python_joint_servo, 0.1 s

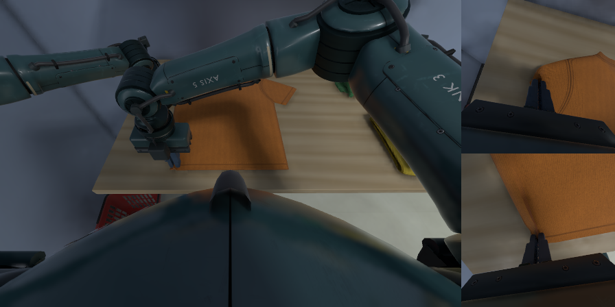R joints 99 -11 -105 86 -80 74 -86, 344 142 794, 1 1 -100, 1 -100 -1, 4. L joints 88 39 -101 83 59 -53 57, 653 220 797, 61 -1 -79, -2 -100 0, 4. Torso joints 263. Base. Head 0 55. Camera 100 0 1180, 57 0 -82, 0 -100 0
right.servo_j([1.732, -0.198, -1.834, 1.500, -1.392, 1.285, -1.496])
right.gripper.move(0.004)
left.servo_j([1.535, 0.687, -1.759, 1.448, 1.024, -0.923, 0.986])
left.gripper.move(0.004)
torso.move(0.263)
base.move(0.000, 0.000, 0.000)
head.move(-0.002, 0.961)

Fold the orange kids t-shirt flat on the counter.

right.servo_j([1.728, -0.186, -1.832, 1.509, -1.392, 1.279, -1.499])
right.gripper.move(0.000)
left.servo_j([1.541, 0.686, -1.755, 1.460, 1.022, -0.936, 0.994])
left.gripper.move(0.005)
